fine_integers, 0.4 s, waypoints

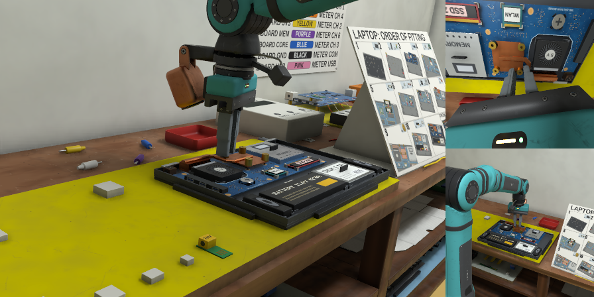R 625 -114 856, 0 0 -100, -2 100 0, 18. Camera 317 675 1086, 36 -90 -27, -91 -39 10
62521,-11427,85573,290,-31412,-32,1753

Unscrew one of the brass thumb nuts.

62534,-11407,85524,-15008,-27586,-49,1753
